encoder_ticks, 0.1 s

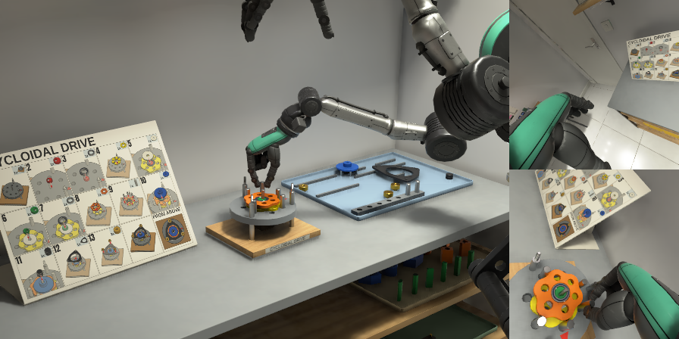R joints 22 31 -3 92 25 -72 11, 560 -366 916, 1 -1 -100, 99 -12 1, 1, tips 15 36 125, 16 57 126, 6 45 63, -11 42 56, -22 41 51. L joints 98 27 -38 79 52 -115 30, 540 188 1366, 0 1 -100, -100 0 0, 96, tips 15 12 123, 21 -106 124, 4 -106 125, -13 -107 122, -28 -104 102. Torso joints 329. Base. Camera 624 1385 1572, -2 -94 -34, -100 3 0
2298,2405,2014,3095,2337,1224,2169,1,15,36,125,16,57,126,6,45,63,-11,42,56,-22,41,51,3162,2354,1611,2951,2637,739,2392,96,15,12,123,21,-106,124,4,-106,125,-13,-107,122,-28,-104,102,329,0,0,2048

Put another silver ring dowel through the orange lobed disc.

2295,2404,2014,3093,2336,1229,2169,0,16,46,122,18,47,123,6,45,62,-11,43,56,-21,40,51,3162,2354,1611,2950,2637,739,2392,96,15,12,123,21,-106,124,4,-106,125,-13,-107,122,-28,-104,102,329,0,0,2048
